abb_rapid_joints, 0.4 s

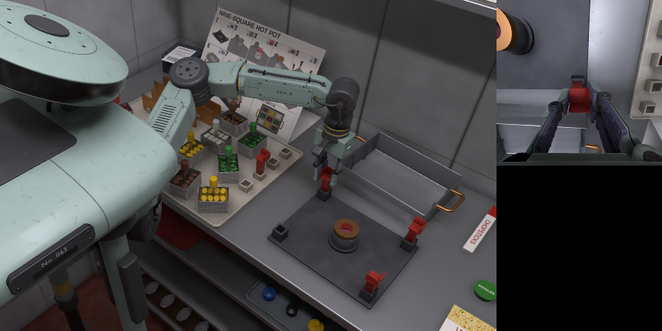R joints -28 107 85 96 -108 -93 -67, 707 -194 89, 0 0 -100, 3 100 0, 29. Torso joints 619. Base. Camera -165 -603 945, 59 45 -66, 64 -77 4
MoveAbsJ [-27.8,107.2,85.3,95.5,-107.6,-92.8,-67.3], vmax, fine, tool0;
g_MoveTo 28.7;
Set_torso [618.6];
Set_base [0.0,0.0,0.0];

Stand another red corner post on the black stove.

MoveAbsJ [-27.8,107.1,85.3,95.6,-107.4,-92.7,-67.3], vmax, fine, tool0;
g_MoveTo 45.9;
Set_base [-0.1,-0.1,0.0];
